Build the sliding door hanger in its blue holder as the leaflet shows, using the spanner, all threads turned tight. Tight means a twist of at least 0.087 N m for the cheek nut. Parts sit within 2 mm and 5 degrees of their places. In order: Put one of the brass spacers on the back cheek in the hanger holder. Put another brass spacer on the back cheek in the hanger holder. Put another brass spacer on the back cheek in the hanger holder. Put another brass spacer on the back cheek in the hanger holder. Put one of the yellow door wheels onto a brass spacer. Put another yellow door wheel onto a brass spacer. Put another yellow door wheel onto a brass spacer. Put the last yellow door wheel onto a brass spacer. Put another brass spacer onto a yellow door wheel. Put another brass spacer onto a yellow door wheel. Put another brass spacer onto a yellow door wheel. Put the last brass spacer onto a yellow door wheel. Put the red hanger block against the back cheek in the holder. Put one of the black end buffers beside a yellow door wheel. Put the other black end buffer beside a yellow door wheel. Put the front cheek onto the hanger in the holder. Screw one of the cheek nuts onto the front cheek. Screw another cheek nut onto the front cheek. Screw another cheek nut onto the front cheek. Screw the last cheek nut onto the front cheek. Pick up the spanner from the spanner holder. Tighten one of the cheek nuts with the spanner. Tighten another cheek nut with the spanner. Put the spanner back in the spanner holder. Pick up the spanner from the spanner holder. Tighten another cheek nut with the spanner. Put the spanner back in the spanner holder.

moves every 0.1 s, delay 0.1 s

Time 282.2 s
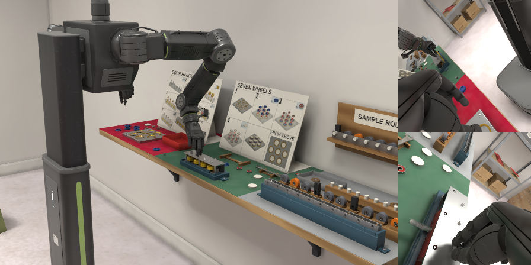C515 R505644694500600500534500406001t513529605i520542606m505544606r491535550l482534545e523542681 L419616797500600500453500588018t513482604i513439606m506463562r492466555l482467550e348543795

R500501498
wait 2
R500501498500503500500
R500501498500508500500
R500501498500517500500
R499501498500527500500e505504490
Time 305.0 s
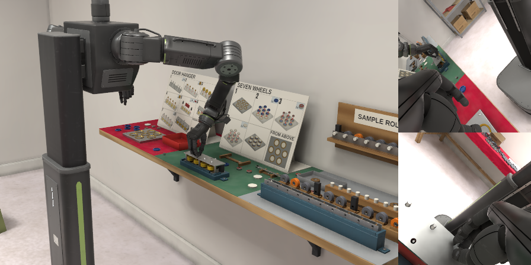C515 R504645694501600500416500445002t512530604i520546605m506544604r492533552l483533546e529551656 L419616797500600500453500588018t513482604i513439606m506463562r492466555l482467550e347543795

R501499498500578501500r500500498l500500498
R500500498500579501500
R500500498500577501500
R500500497501575500500r499501499l500501499e486500442
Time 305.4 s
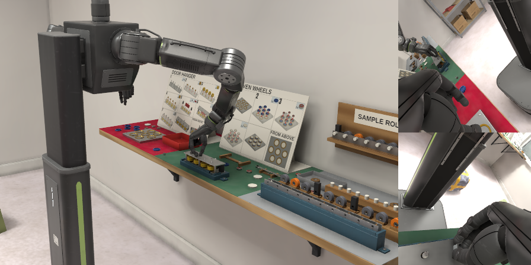C515 R504645694501600500403501524002t512530604i520545605m506545605r492533549l482533544e528554635 L419616797500600500453500588018t513482604i513439606m506463562r492466555l482467550e348543795

R500499498501571500500e484504449
R499499498502564501500e480513452
R498499499502558501500t503508497m499495498r500501499l500501499e474526453
R498499499503556501500
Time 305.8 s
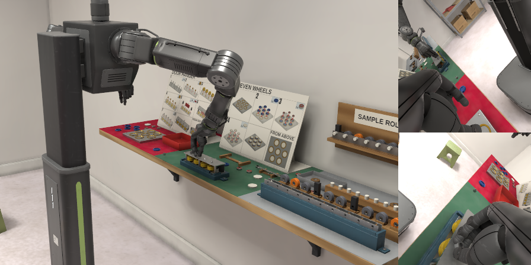C515 R505645694501600497446503584001t512532604i520546605m506546605r491534549l482534544e524554619 L419616797500600500453500588018t513482604i513439606m506463562r492466555l482467550e348543795

R499499499502556500500
R500499499502557499500
R500499499502558498500
R500499499502561498500i499495498r500501499
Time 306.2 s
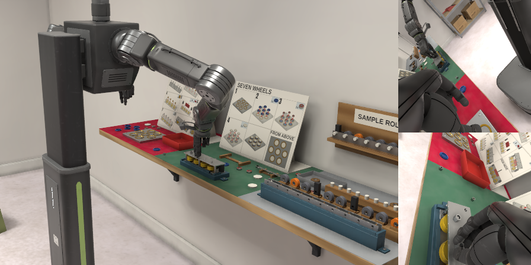C515 R504645694499600497501503600001t512531604i520545605m505545605r492535548l482535543e515564607 L419616797500600500453500588018t513482604i513439606m506463562r492466555l482467550e348543795

R500499499502565498500
R500499499502570498500e482547515
R500499499502568498500
R500499499502550498500
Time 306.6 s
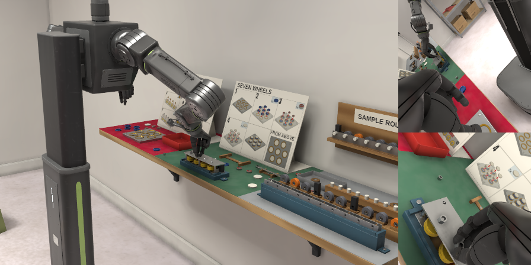C515 R504645694499600498561502579001t513531604i521545605m505545605r492535547l482535543e509575606 L419616797500600500453500588018t513482604i513439606m506463562r492466555l482467550e348543795

hold
hold
Rt501506498i498495498m500498499r500501500
R500499499500502500500i498496498
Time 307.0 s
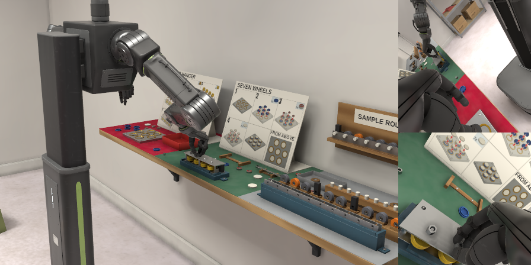C515 R505645694500600500588500547001t513531604i521545605m505544605r492535547l482535543e506584611 L419616797500600500453500588018t513482604i513439606m506463562r492466555l482467550e348543795

Ri498495498r500500501l500500501
hold
hold
R500499499500498500500t501504499i499497499m500499499
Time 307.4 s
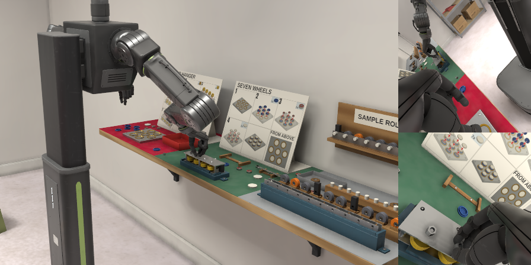C515 R505645694500600500589500545002t513530604i520546605m505544605r492536548l482535543e506585611 L419616797500600500453500588018t513482604i513439606m506463562r492466555l482467550e348543795

R500499499500496500500t500501500i500499500m500499500
R500498499500492500500t500499500i500501500m500501500
R500497499500487500500t500499500i500501500m500502500
R499495499500477500500t500498500i500502500m500503500
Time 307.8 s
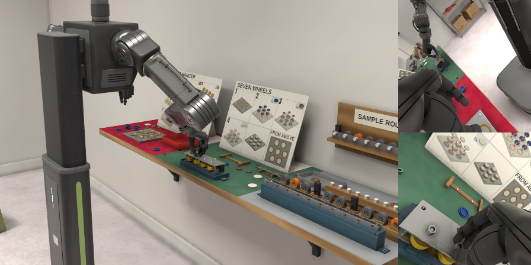C515 R505645694500600500587500549004t513529604i520547605m505545605r492536548l482535544e506584611 L419616797500600500453500588018t513482604i513439606m506463562r492466555l482467550e348543795

R499492499500466500500t500498500i500503500m500503500
R499491499500451500500t500495500i500506500m500508500r500500501l500500501
R499492499500438500500t500496500m500508500r500499504l501498502e516453483
R500494498501431501500t500498500i500504500r500499503l500499502
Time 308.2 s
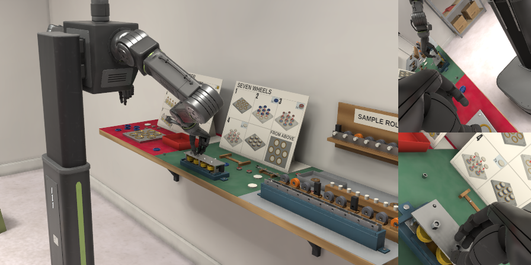C515 R504643694500600499563501578013t513525604i520552605m505551605r492536549l482535544e508577607 L419616797500600500453500588018t513482604i513439606m506463562r492466555l482467550e348543795

R500495498501430501500l501498503
R501496499502433502500r500500502
R501496501503437501500l501499502e527465524
R503496501503439501500e527470531
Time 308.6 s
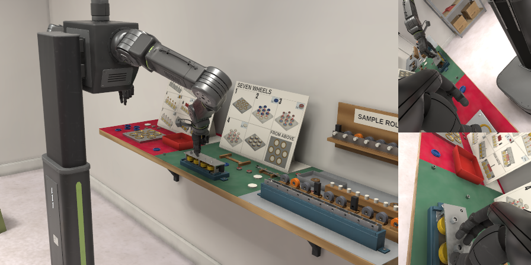C515 R504642693500600497495503600018t513524604i520554605m505555605r492535552l482532547e514564605 L419616797500600500453500588018t513482604i513439606m506463562r492466555l482467550e348543795

R504497501502438500500r500500502l500500501
R503497501501435501500l500500501
R500497501501430502500l500500501
R498497501501426503500r500500501l500500501
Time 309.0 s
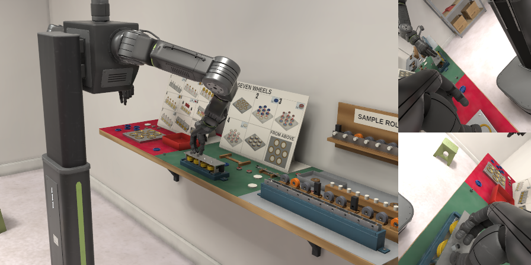C515 R505642693502600498435503576018t513524604i520554605m505555605r492535554l482532549e521558614 L419616797500600500453500588018t513482604i513439606m506463562r492466555l482467550e348543795

R498497501501424503500e514508555
R498498500500423502500r500499501e514502562
R499498500500423502500l500501501e513494569
R499498500499423501500e511483575
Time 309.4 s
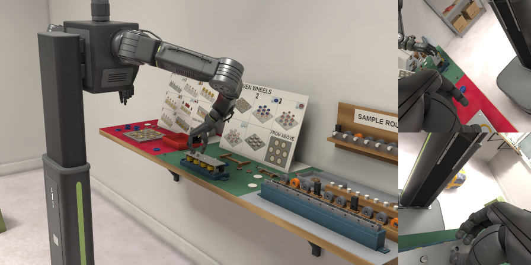C515 R505642694501600501400501508018t513524604i520554605m505555605r492534555l482532549e526560629 L419616797500600500453500588018t513482604i513439606m506463562r492466555l482467550e348543795

R500499499499423500500e507475579
R500500499499423500500e501472581
R501503498499423499500e495474576
R501505499498423499500e489476573
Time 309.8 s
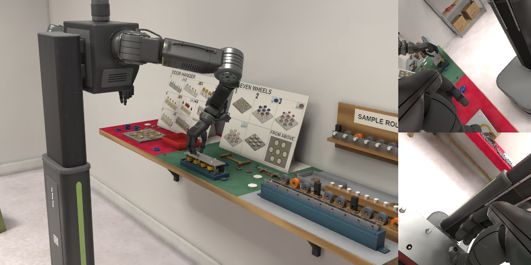C515 R504642694500600502425501434018t513524604i520554605m505555605r492534555l482533550e529554651 L419616797500600500453500588018t513482604i513439606m506463562r492466555l482467550e348543795

R501506498498423499500e485477567
R501506498498426499500e484482556
R500504498499445499500
R500502499499467499500
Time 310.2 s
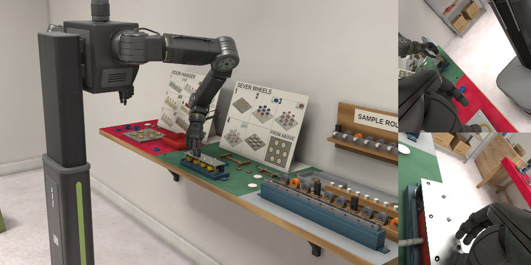C515 R504644694500600501493501400018t513524604i520554605m505555605r492534555l482533550e526547671 L419616797500600500453500588018t513482604i513439606m506463562r492466555l482467550e348543795

hold
hold
R500500498500498500500
hold
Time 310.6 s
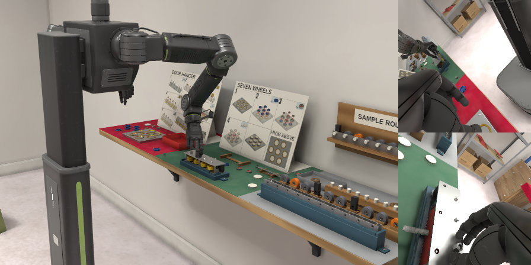C515 R505645694500600500513500401018t513524604i520554605m505555605r492534555l482533550e524546676 L419616797500600500453500588018t513482604i513439606m506463562r492466555l482467550e348543795

hold
R500499499500501500500t500502500i500497500m500498500
R500500499500503500500t500504500i500495500m500496500
R500500499500505500500t500504500i500495500
R499500498500506500500t500504500i500495500m500496500
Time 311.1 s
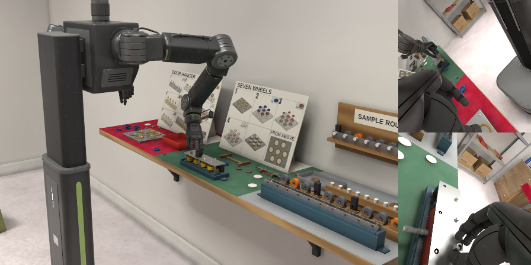C515 R505645694500600500513500401014t513526604i520552605m505553605r492534555l482533550e524546676 L419616797500600500453500588018t513482604i513439606m506463562r492466555l482467550e348543795

R499499498500509500500t500504500i500495500m500496500
R500499498500512500500t499499500i500495500m500496500
R500500498500521500500i500494500m500496500
R500500499500532500500m500496501
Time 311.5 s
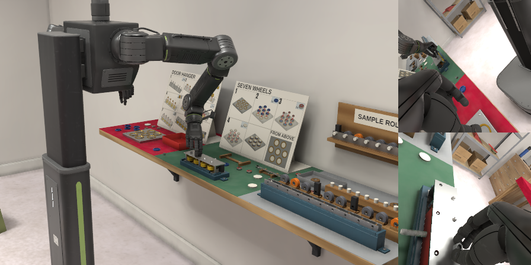C515 R504645694500600500505500400007t513528605i520546606m505548605r492534555l482533550e525546675 L419616797500600500453500588018t513482604i513439606m506463562r492466555l482467550e348543795

R500500499500547500500i499499499m500496500e508508475
R500500499501560500500t500502500i499498499m500499500
R500500499501569500500t501507498i499495498m500498498r500500499l500500499e511506458
R499500500501573500500t501512497i498493498m500496498r500500497l500500498
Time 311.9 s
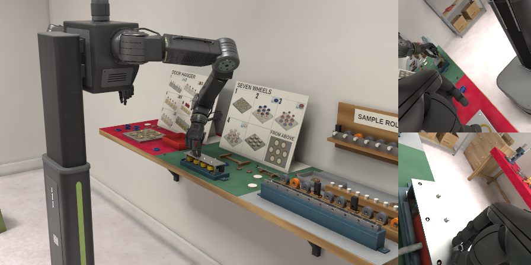C515 R504645694500600500464500407004t512527605i520543606m505545606r492534555l482533550e527549668 L419616797500600500453500588018t513482604i513439606m506463562r492466555l482467550e348543795

R499500500500575501500t502512496m500495497e507516440
R500499500500575501500l501500498e504519431
R501499499500576501500i498494498r500500498l501501498
R501499498500576500500t502510497i498493497r500500498
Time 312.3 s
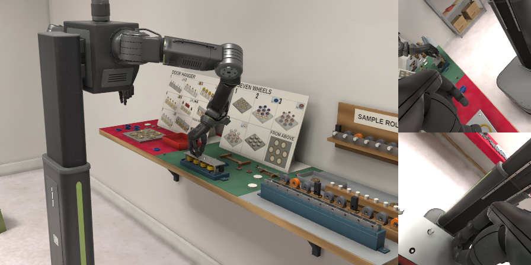C515 R504645694500600500409500459002t512529604i520542606m505544605r492534553l482533548e529552652 L419616797500600500453500588018t513482604i513439606m506463562r492466555l482467550e348543795

R501499498500576500500r500500498l500500498e494500436
R501499499501575500500
R501499499501573500500i499496499r500500498l500500498e489495445
R501499499501571500500e486500449
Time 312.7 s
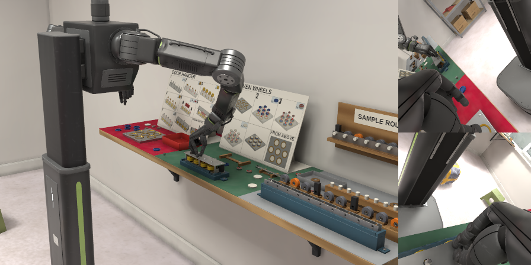C515 R504645694501600499407501537001t511529604i519539604m505546605r492534551l482534546e528554632 L419616797500600500453500588018t513482604i513439606m506463562r492466555l482467550e348543795

R500499499501565500500e484506454
R498499499502559501500r499501498l500501498e479518456
R498499499503554501500
R499500499503553500500
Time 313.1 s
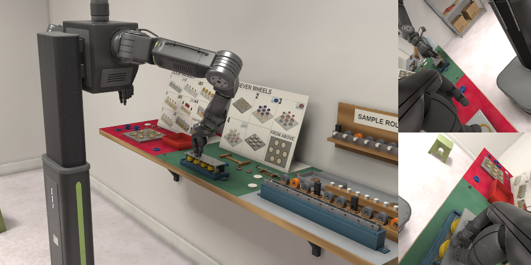C515 R505645694501600497454503589001t512531604i520541605m505547605r492534549l482534544e523555617 L419616797500600500453500588018t513482604i513439606m506463562r492466555l482467550e348543795

R500500498502554499500
R501499498501556498500r500501500
R501499499501559498500
R501499499502562498500
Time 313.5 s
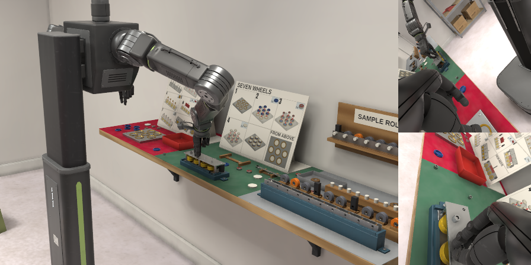C515 R504645694499600498507502600001t512530604i520540605m505547605r491535547l482535543e515565607 L419616797500600500453500588018t513482604i513439606m506463562r492466555l482467550e348543795

R501500499502567498500
R501500499502571498500e482549520
R501499498501561498500
R500499498501541498500
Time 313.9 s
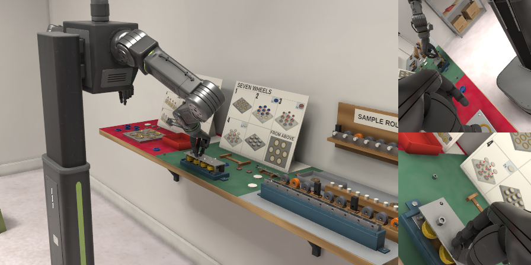C515 R504645694499600499567501574001t512531604i520541605m505547605r491535547l482535543e509577607 L419616797500600500453500588018t513482604i513439606m506463562r492466555l482467550e348543795

hold
hold
Rt502507498m499492497r500501499
Rt502508498i498494498
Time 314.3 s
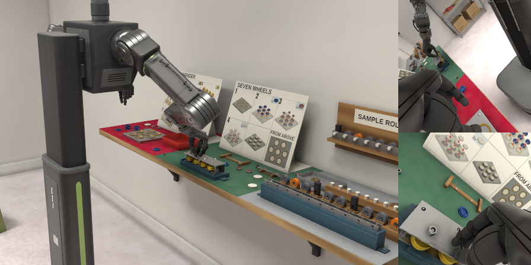C515 R504645694500600500589500546001t513530604i521542605m505546605r491535547l482535543e506584612 L419616797500600500453500588018t513482604i513439606m506463562r492466555l482467550e348543795

hold
R500500498500498500500t500504499i499497499m500497498
R500500498500497500500t499500500i499500500m501502500r500499500
R500499498500493500500t499499500i500501500m501503500
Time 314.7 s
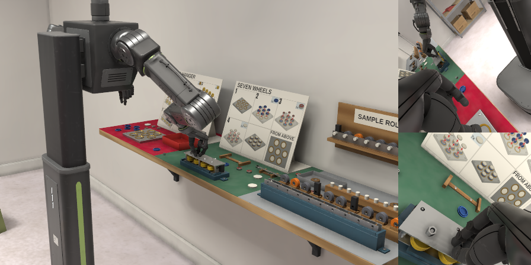C515 R504645694500600500589500545000t514530604i521542606m504544605r492536547l482535543e506584612 L419616797500600500453500588018t513482604i513439606m506463562r492466555l482467550e348543795

R500497499500489500500t499498499i500501500m500503500
R500495499500480500500t499498500i500502500m500503500
R500493499500470500500t500497500i500506501m500504500
R500492498500456500500t500494500i500513499m500507500r500499502l500499503
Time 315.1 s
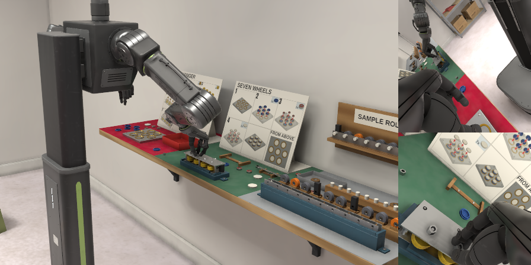C515 R505644694500600500585500553005t513528604i521543606m505548605r492535547l482535543e507582610 L419616797500600500453500588018t513482604i513439606m506463562r492466555l482467550e348543795

R500491499500441500500t500495500i499512497m500505500r500499505
R499493499500432500500t500498500i499513498r500499504l500499505
R499494499501428501500i499504500e521454498
R500495500502430501500i500499501r500501503
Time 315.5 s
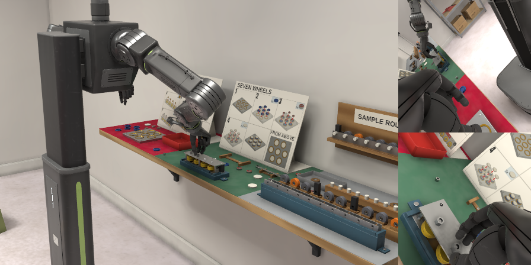C515 R504643694500600498547502588019t513523604i520555604m505554605r492534551l482534546e510571605 L419616797500600500453500588018t513482604i513439606m506463562r492466555l482467550e348543795

R501495501503434501500r500500504l500500501
R502495502503439501500l500500501
R503496501503440500500
R502496501502437500500
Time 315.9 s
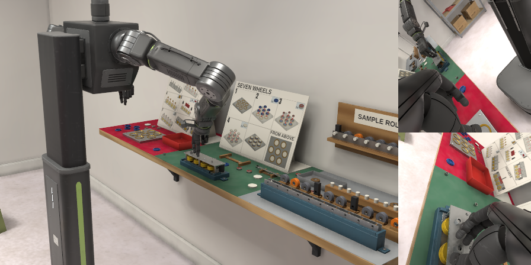C515 R504642693500600497477502597018t513524604i520555605m505554605r492534555l482533549e518560609 L419616797500600500453500588018t513482604i513439606m506463562r492466555l482467550e348543795

R501497501502433501500l501500501e517499540
R499497502502428502500
R498497502502424503500
R498497502502422502500e514505561
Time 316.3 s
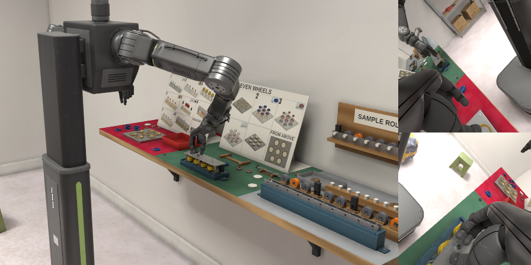C515 R505642693502600498422502563018t513524604i520555605m505554605r492534555l482533550e523558619 L419616797500600500453500588018t513482604i513439606m506463562r492466555l482467550e348543795

R499497501501421502500l500499500e512501565
R499498500500421501500e511491571
R500499500500421500500e508481577
R500500500499421500500e503474581
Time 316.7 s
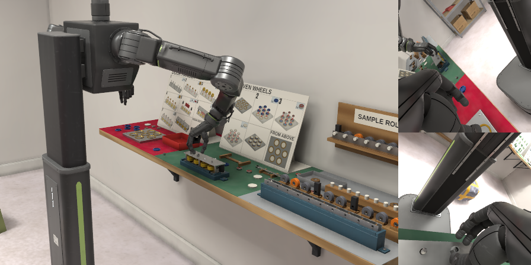C515 R504642693500600501401500487018t513524604i520555605m505554605r492534555l482533550e528559637 L419616797500600500453500588018t513482604i513439606m506463562r492466555l482467550e348543795

R500501500499421500500e497470582
R501503499499421499500e492472574
R501505499499421499500e487476568
R501506498499421499500e483476563
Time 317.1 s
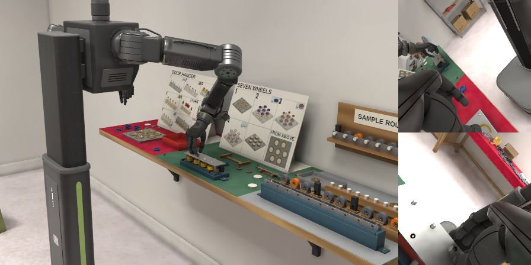C515 R504643694500600501441501419018t513524604i520555605m505554605r492534555l482532550e528551660 L419616797500600500453500588018t513482604i513439606m506463562r492466555l482467550e348543795

R501505499499431500500e483480552
R501503499499452500500
hold
hold
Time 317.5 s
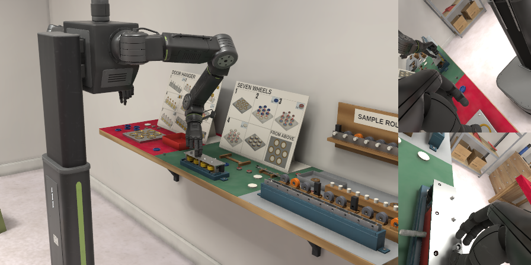C515 R504644694500600501510501401018t513524604i520555605m505554605r492534555l482532550e524545676 L419616797500600500453500588018t513482604i513439606m506463562r492466555l482467550e348543795

hold
hold
hold
R499500499500501500500t500504500i500496500m500495500
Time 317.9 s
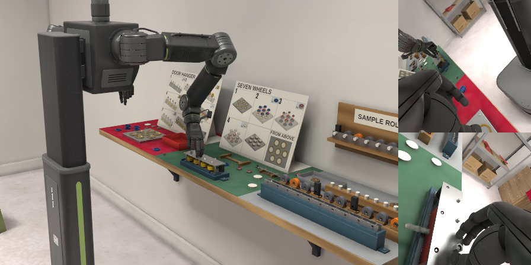C515 R505645694500600500520500402018t513524604i520555605m505554605r492534555l482532550e524544678 L419616797500600500453500588018t513482604i513439606m506463562r492466555l482467550e348543795

R500500498500503500500
R500500498500505500500t500504500i500495500m500495500
R500500498500506500500t500504500i500495500m500495500
R500500499500509500500i500495500m500495500
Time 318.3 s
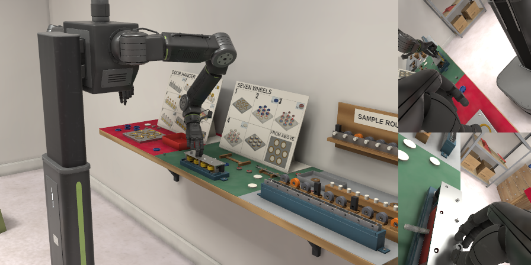C515 R505645694500600500517500401010t513527604i520550605m505549605r492534555l482532550e524545678 L419616797500600500453500588018t513482604i513439606m506463562r492466555l482467550e348543795

R500500499500513500500t500499500i500495500m500495500
R500500499500521500500i500495500m500495500
R500500498501531500500t500502499i499499499m500499499
R500500499501547500500t500508498i499498499m500498498r500500499e509508475
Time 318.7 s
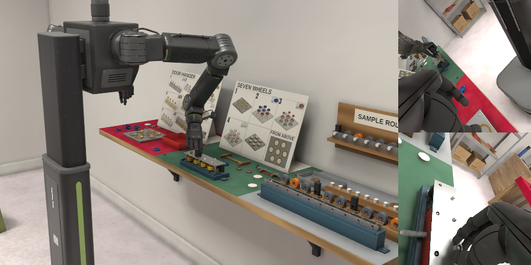C515 R504645694500600500502500400005t513527604i521545606m505544606r492534555l482532550e524545676 L419616797500600500453500588018t513482604i513439606m506463562r492466555l482467550e348543795

R500500499501561500500t501510498m500497498r500500497l501500498
R500500499500571500500t501508498i499497499e512508457
R500500499500576500500t502507498i499496498m500496498l501500498
R500500499500578501500t501508498i499495498r500500498l500500498e509520434
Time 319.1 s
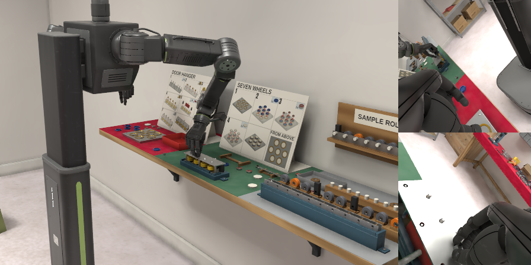C515 R504645694501600500444500417003t512529604i520545605m505545605r492534553l483532548e527548667 L419616797500600500453500588018t513482604i513439606m506463562r492466555l482467550e348543795

R500499499500579501500t502510497m499495497r500500498l500500498
R501499498500579501500r500500498l500500498
R501499498500579500500m499496498r500500498l500500498
R500499498500579500500r500500498
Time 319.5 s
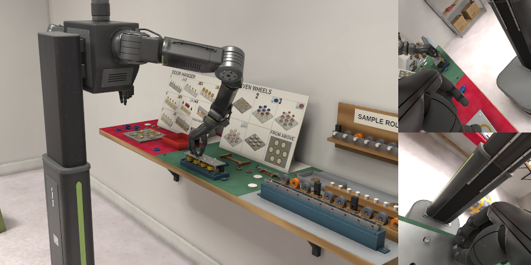C515 R504645694500600500401500485002t513530604i520545605m505544605r492533551l482533546e529553647 L419616797500600500453500588018t513482604i513439606m506463562r492466555l482467550e348543795

R500499498501579500500
R500499498501576500500e487501439
R500500498501572500500t501509497r500501499l500501499e486501448
R499499498501565501500e484507455
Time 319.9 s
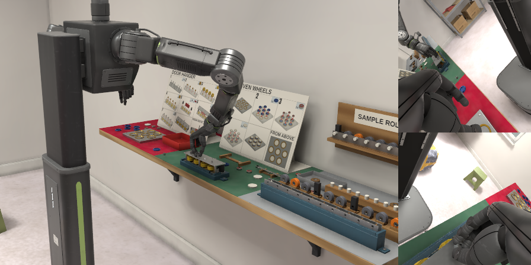C515 R505645694501600498421502561001t513531604i520545605m504545605r492533549l482533544e527553628 L419616797500600500453500588018t513482604i513439606m506463562r492466555l482467550e348543795

R498499499502559501500e480516456
R498499500503555501500e473529455
R499500499503554500500t501507498m500495498r499501499l500501499
R500499499502555500500
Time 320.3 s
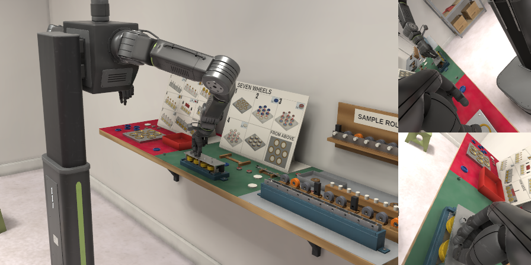C515 R504645694500600498472502596001t512531604i520544605m504545605r492534548l482534544e521557614 L419616797500600500453500588018t513482604i513439606m506463562r492466555l482467550e348543795

R500499498502557499500
R501499499502559499500
R501499499502563498500r500501499l500501500
R501499499502558499500
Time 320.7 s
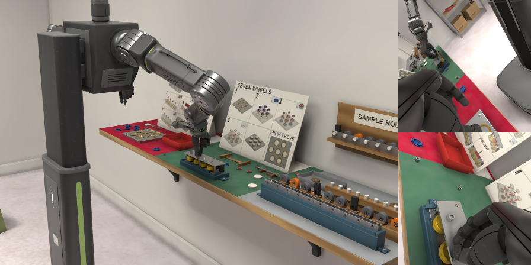C515 R504645694499600498530502596001t512531604i520545605m504546605r491535548l482535543e513567605 L419616797500600500453500588018t513482604i513439606m506463562r492466555l482467550e348543795

R501499499502546499500
R501499499502533499500i498495498m500494497
R500499499501524499500
R500499499500520499500t500505498i498496498m500497499e497514510
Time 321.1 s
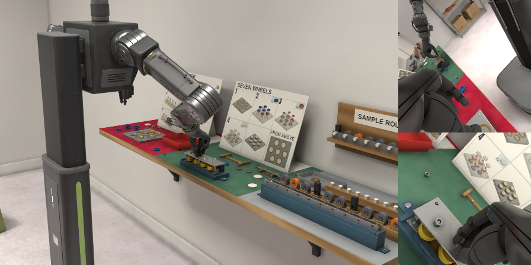C515 R505645694499600500571501571001t513531604i520545605m505544605r491536547l481535543e508577607 L419616797500600500453500588018t513482604i513439606m506463562r492466555l482467550e348543795

R500499499500519499500
R500500499500518499500t500506498r500500501l501499501
R498499501501517500500i499495498e489520508
R498499502501517500500e462540498
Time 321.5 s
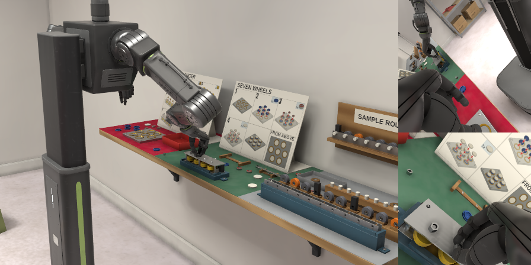C515 R505645694500600500583500555002t513530604i520545605m505544605r491536547l482535543e507582609 L419616797500600500453500588018t513482604i513439606m506463562r492466555l482467550e348543795

R500499499500514500500e452542493
R500500496499510500500t501508498i499496499
Rt502509497m501495497
Rt501508498m500495498r500500499l500501499
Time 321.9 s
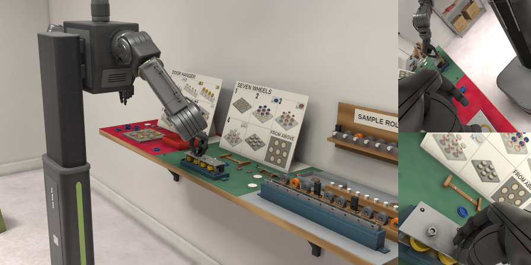C515 R504645694499600500590500543002t512531604i520545605m505545606r491536548l482534544e496592609 L419616797500600500453500588018t513482604i513439606m506463562r492466555l482467550e348543795

Rt500506498m500496498
hold
Rt500507498l500500501
Lt500502500i500498500m499500501
Lt500509501i501490501m499499513
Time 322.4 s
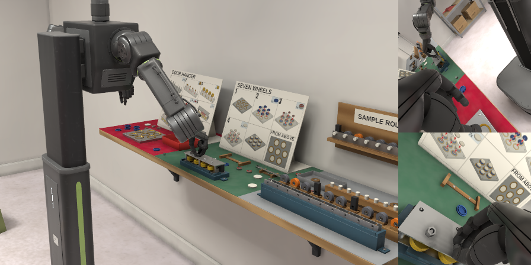C515 R505645694500600500591500542002t513530604i520545605m505545605r492536547l482535543e494593608 L419616797500600500453500588018t513482604i513439606m506463562r492466555l482467550e348543795

Lt500519501i502480500m498484532
Lt500524499i504477499m500459539
Lt500520498i505484499m501450528
Li505491498m502466510
